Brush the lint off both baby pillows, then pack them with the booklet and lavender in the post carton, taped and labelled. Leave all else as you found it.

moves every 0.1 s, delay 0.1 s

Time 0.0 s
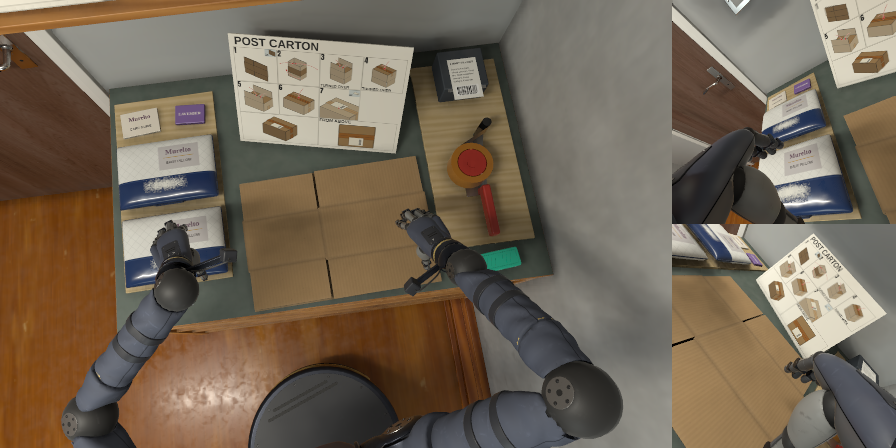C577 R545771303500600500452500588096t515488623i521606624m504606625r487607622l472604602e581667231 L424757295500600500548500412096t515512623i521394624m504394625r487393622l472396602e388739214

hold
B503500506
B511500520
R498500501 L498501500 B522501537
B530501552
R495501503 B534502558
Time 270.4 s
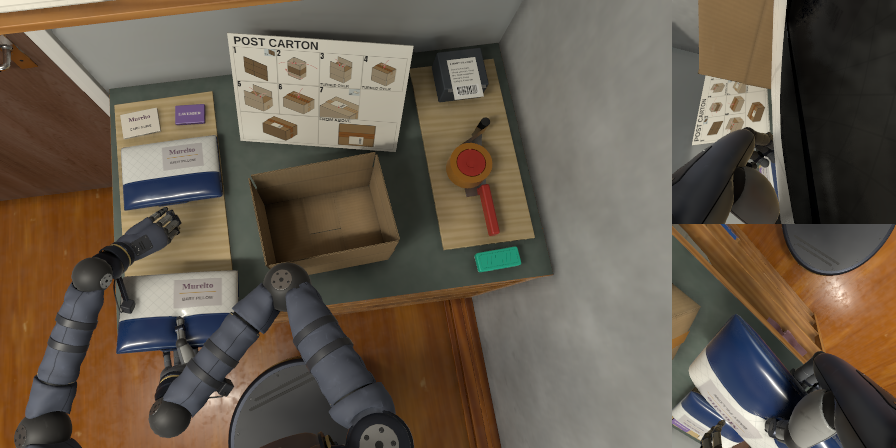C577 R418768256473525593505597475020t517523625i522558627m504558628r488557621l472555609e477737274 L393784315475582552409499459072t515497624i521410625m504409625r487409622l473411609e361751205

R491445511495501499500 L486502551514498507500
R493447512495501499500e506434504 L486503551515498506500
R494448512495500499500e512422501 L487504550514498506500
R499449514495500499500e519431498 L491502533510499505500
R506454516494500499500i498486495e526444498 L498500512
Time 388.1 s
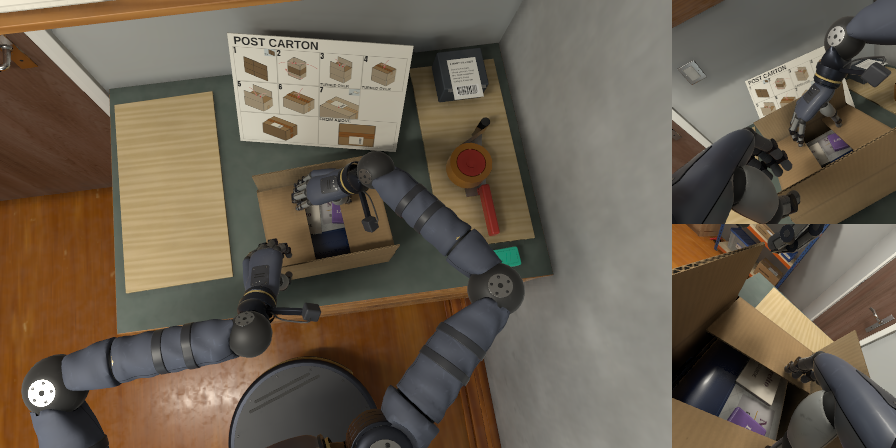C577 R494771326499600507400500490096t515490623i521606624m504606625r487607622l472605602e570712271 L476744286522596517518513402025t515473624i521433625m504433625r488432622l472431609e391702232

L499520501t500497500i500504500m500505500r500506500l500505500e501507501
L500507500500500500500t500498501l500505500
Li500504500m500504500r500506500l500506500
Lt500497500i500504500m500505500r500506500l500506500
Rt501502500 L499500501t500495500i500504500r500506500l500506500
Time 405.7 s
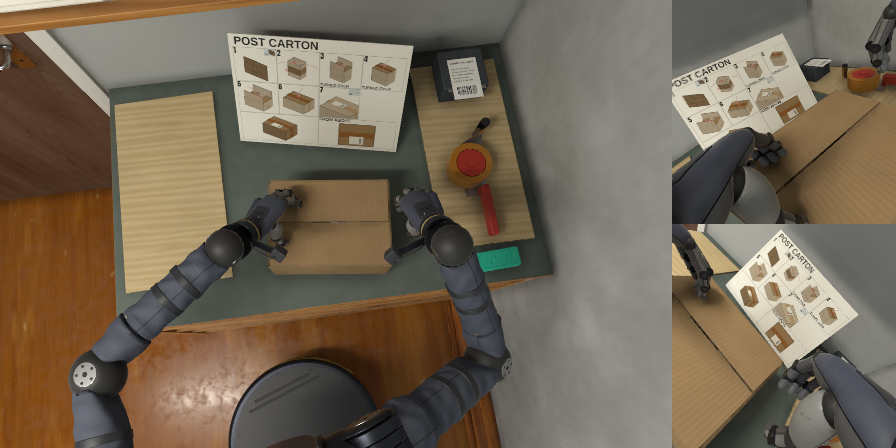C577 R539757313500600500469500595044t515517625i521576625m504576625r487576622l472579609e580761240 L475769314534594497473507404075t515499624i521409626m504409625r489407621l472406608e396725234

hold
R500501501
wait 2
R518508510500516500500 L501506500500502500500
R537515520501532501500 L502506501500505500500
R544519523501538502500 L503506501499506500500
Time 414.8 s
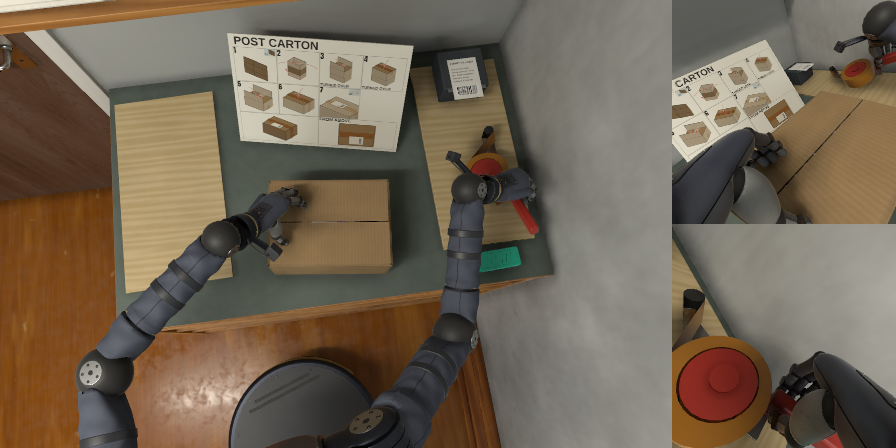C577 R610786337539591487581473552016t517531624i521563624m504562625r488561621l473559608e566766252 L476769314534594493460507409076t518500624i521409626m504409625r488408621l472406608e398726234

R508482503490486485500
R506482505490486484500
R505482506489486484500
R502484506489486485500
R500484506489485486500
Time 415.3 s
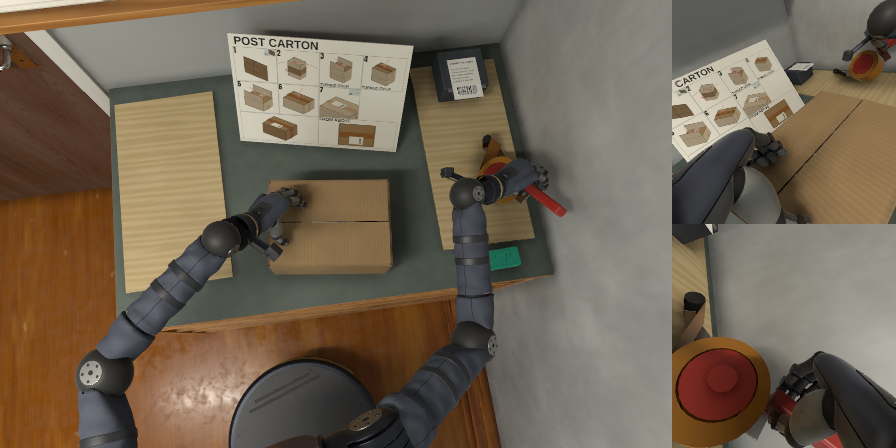C577 R615775339568572485553466577016t517531624i521563624m504561625r488561620l473559609e574761248 L476769314534594493460507409076t518500624i521409626m504409625r488408621l472406608e398726234

R498485507489485485500
R497485508490486485500t499529488
R494486508490486485500
R492484508490485485500
R490479507491484486500
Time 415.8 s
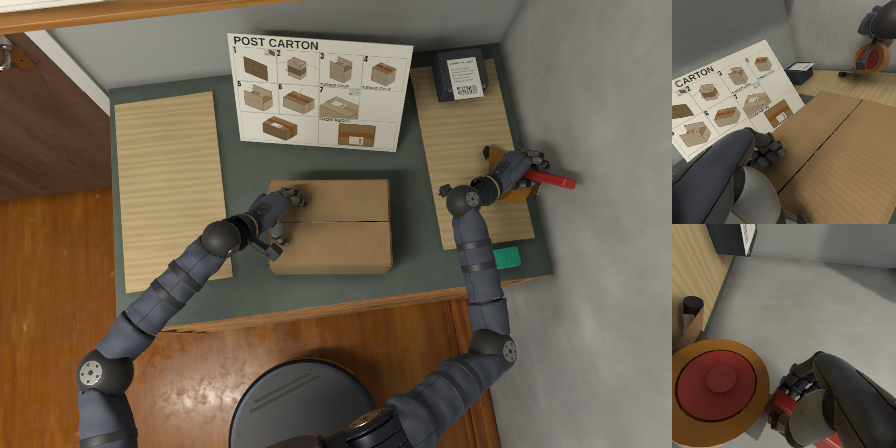C577 R615766343589546494520473594016t517531624i521563624m504561625r488561620l473559609e581755244 L477769314534594493460507409076t518500624i521409626m504409625r488408621l472406608e398726234

R489473505492483487500e519476488
R486469504493482487500
R484467503493481488500t498529488r499500500
R482467502493482488500
R481467502493482487500
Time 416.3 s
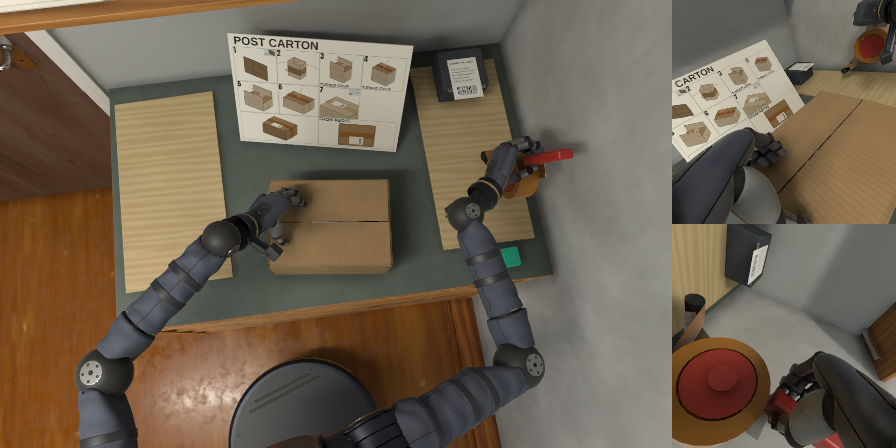C577 R608751346595523520482487598016t517531624i521563624m504561625r488561620l473559609e590744237 L477769314534594493460507409076t518500624i521409626m504409625r488408621l472406608e398726234

R481469501493482487500
R482472500493483488500
R489483500496489493500
R497494501499496497500
Rt497528488
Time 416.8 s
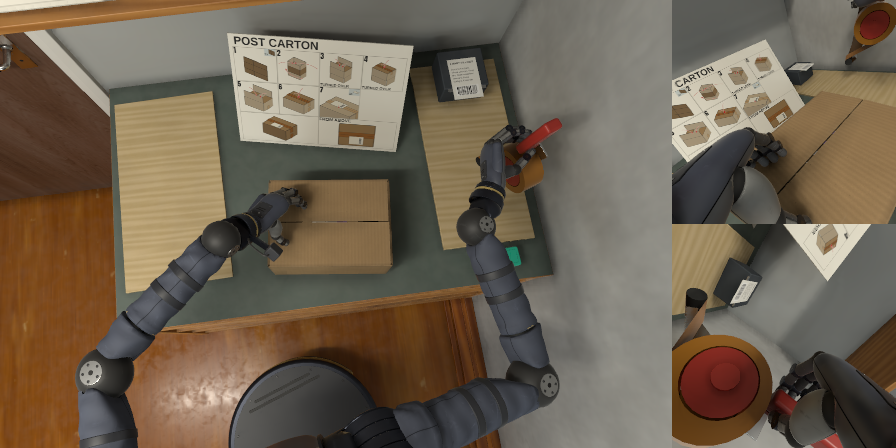C577 R599735348588507547453504588016t517532624i521563625m504562626r487561621l473559609e594741230 L476769314534594493460507409076t518500624i521409626m504409625r488407621l472406608e398726234

Ri499485495r501498500
hold
hold
hold
hold
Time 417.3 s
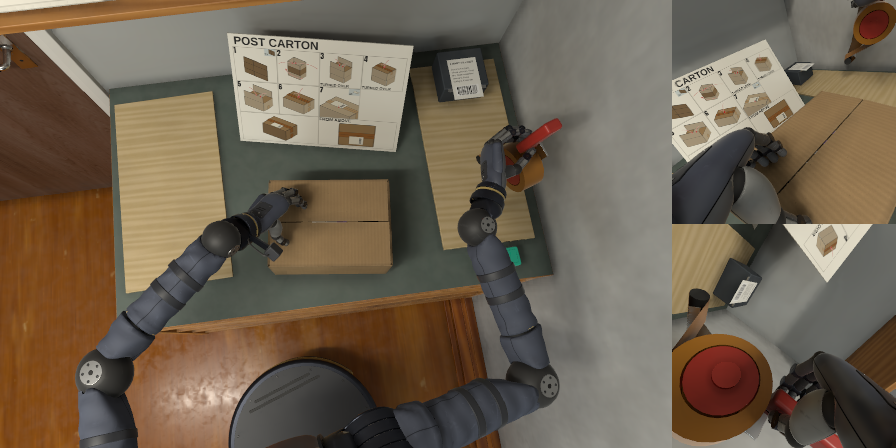C577 R599735348588506547453505588016t517532624i521564625m504562626r488561621l473559609e594741230 L477769314534594493460507409076t518500624i521409626m504409625r488408621l472406608e398726234

hold
Re494514502
Rt496527488r500498499e488528503
Re484533505
Re481533506
Re478533508
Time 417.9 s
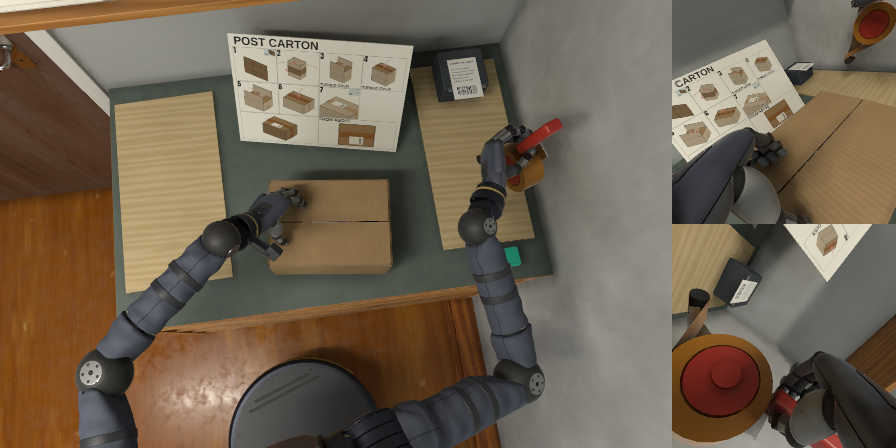C577 R599735348588506547453505588016t517532624i521564625m504562626r488560621l473559609e590750231 L477769314534594493460507409076t518500624i521409626m504409625r488408621l472406608e398726234

Re476532509
Re473530510
Re470528512
Rt495527489m501488495e468526514
Re467523515
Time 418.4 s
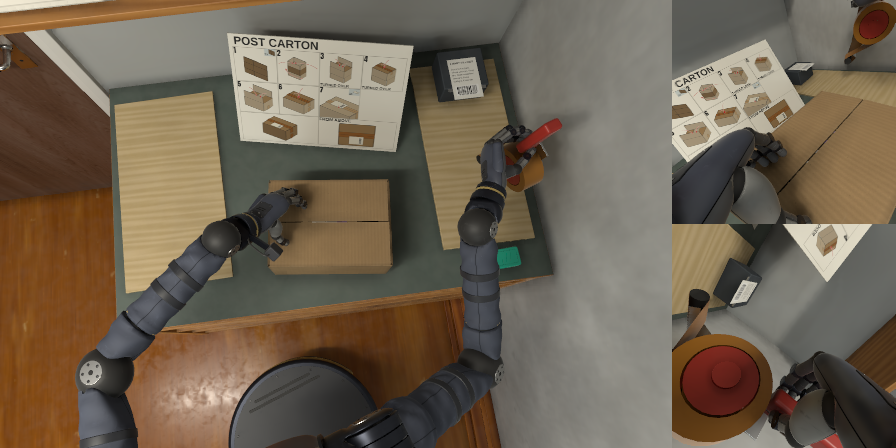C577 R599735348588507547453505588016t517532624i521564625m504562626r488561621l473559609e576768237 L477769314534594493460507409076t518500624i521409626m504409625r488408621l472406608e398726234

Re465520516
Re463517517
Re463514518
Re474508513
hold
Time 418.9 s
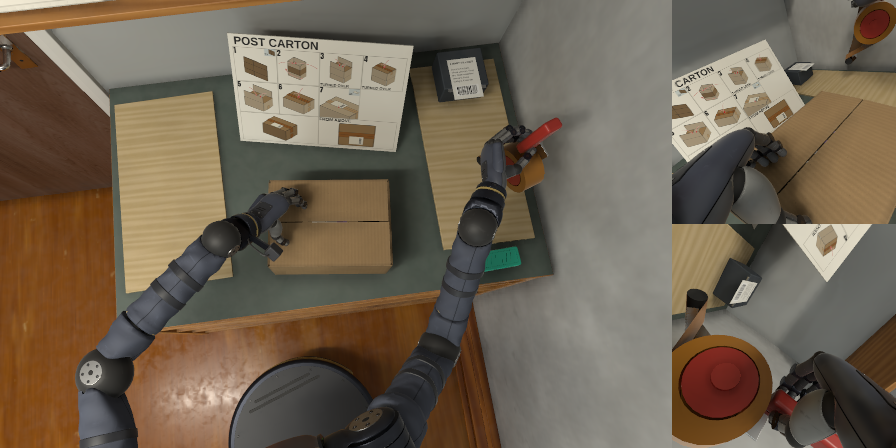C577 R599735348588506547452505588016t516532624i521563625m504562626r488561621l473559609e556778245 L477769314534594493460507409076t518500624i521409626m504409625r488408621l472406608e398726234

hold
hold
R489502490500492500500
R478503479500484501500
R475502474500481501500t494528488 L501505499
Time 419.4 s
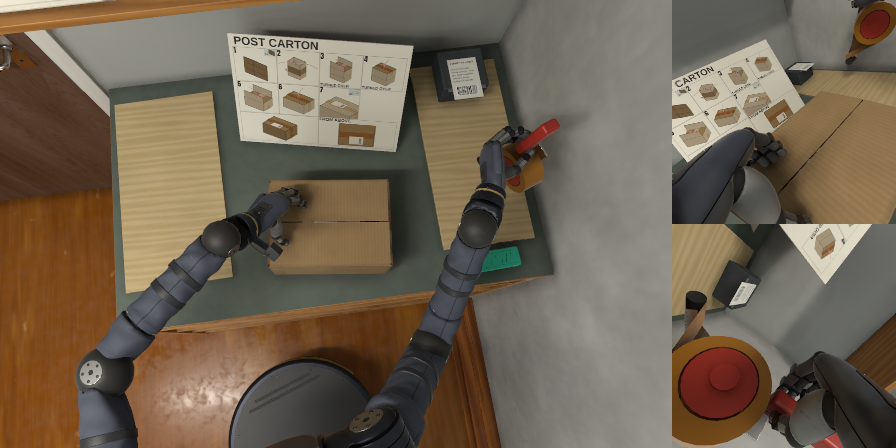C577 R597736346586506551449505586016t516532624i521563625m504562626r488560620l473559609e555780244 L477769314534594493460507409077t518501624i521409626m504409625r488408621l472406608e398726234

R475501475500481500500e519504463
R474502476500481500500e517502464
R474503477500481501500e517500464
R474503477500481501500e517497466
R474503478500481500500e515495467
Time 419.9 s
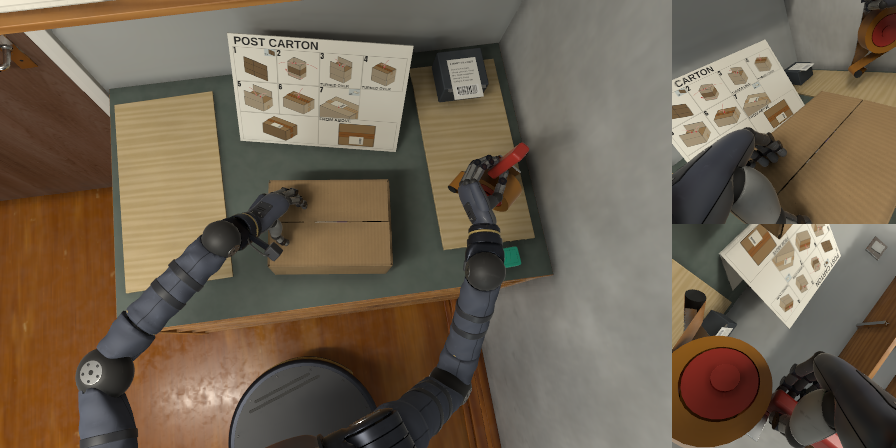C577 R582737334562507578422503562016t516532624i521563625m504562626r488561621l473560609e565782223 L477769314534594493460507409076t518500624i521409626m504409625r488408621l472406608e398726234

R474503478500481500500e513495470
R474502479500481501500
R474503479500481501500
R474503480501481500500
R473503480501481500500
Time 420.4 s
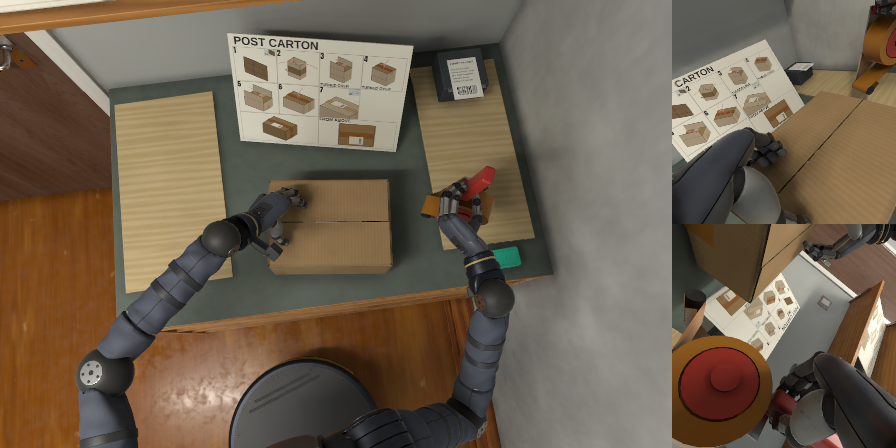C577 R566739322531507595405502531016t516532624i521563625m504562626r488561621l473560610e571780208 L477769314534594493460507409076t518500624i521409626m504409625r488408621l472406608e399726234

R474502482500482501500
R484502489500489501500
R495500497500496500500
hold
R500500501
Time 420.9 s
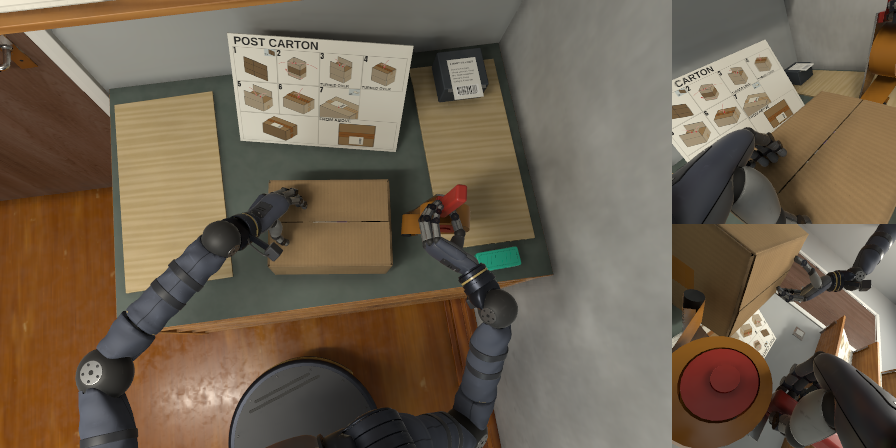C577 R555740314508506600400501508016t516532624i521563625m504562626r488561621l473560610e571780203 L477769314534594493460507409076t518500624i521409626m504409625r488408621l472406608e399726234

hold
Re495504504
Re485511512
Re477516519
Re474517523
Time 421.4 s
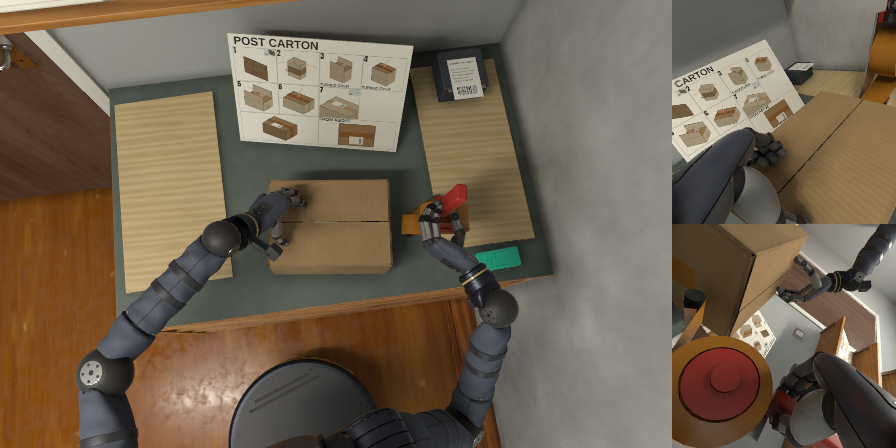C577 R556740314508506600400501508016t516532624i521563625m504562626r488561621l473560610e568782205 L477769314534594493460507409076t518500624i521409626m504409625r488408621l472406608e398726234

Re473515524
Re473512525
Re473510526
Re475507525
hold
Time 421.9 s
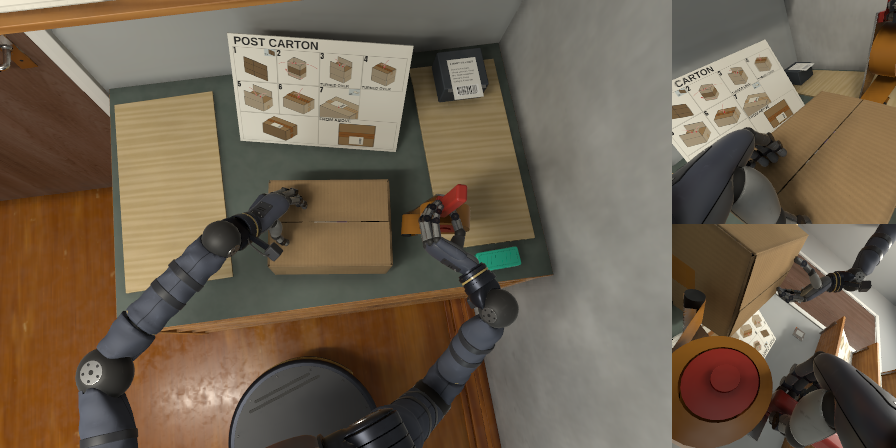C577 R556740314508506600400501507016t516532624i521563625m504562626r488561621l473560610e553790218 L477769314534594493460507409076t518500624i521409626m504409625r488408621l472406608e399726234

Re495500506
hold
hold
hold
hold
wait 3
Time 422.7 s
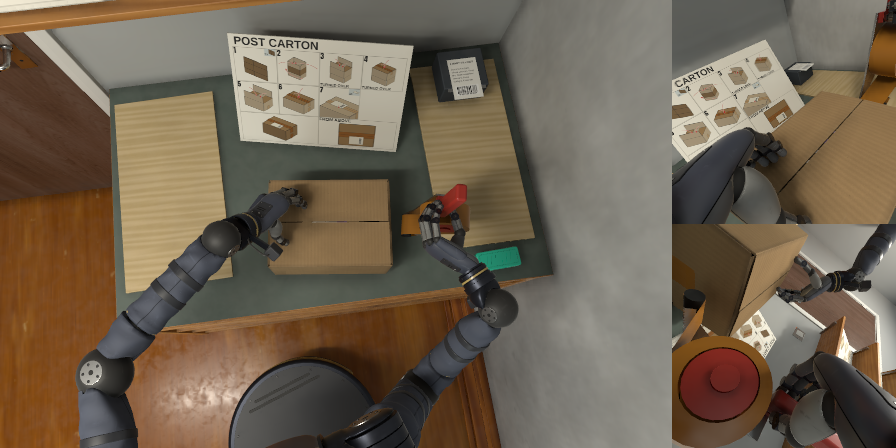C577 R555740314508506600400501508016t516532624i521563625m504562626r488561621l473560610e549791222 L477769314534594493460507409076t518500624i521409626m504409625r488408621l472406608e399726234

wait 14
Rt495527489m500488494l501499499
hold
hold
hold
hold
Ri500486495l499501500
hold
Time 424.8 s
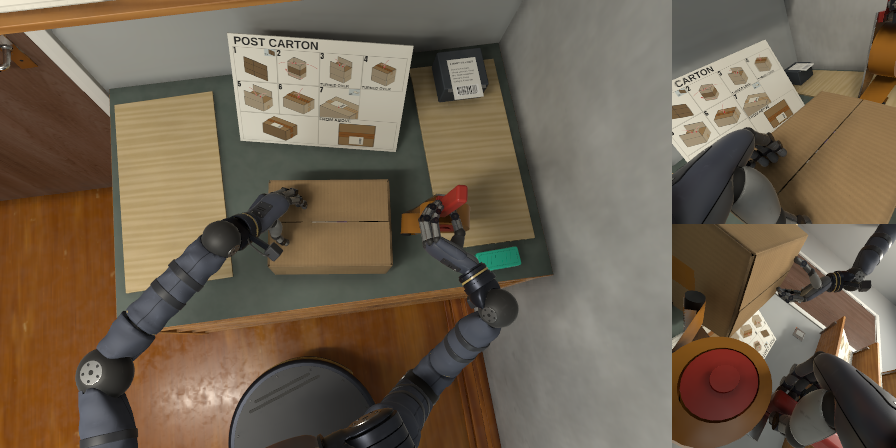C577 R555740314508506600400501508016t516531624i521563625m503561625r488561621l474559609e549791222 L477769314534594493460507409076t518500624i521409626m504409625r488408621l472406608e399726234

hold
hold
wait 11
R492501501500499501500 L501507499
R485502501500498501500
R482503501500497501500 L501508500
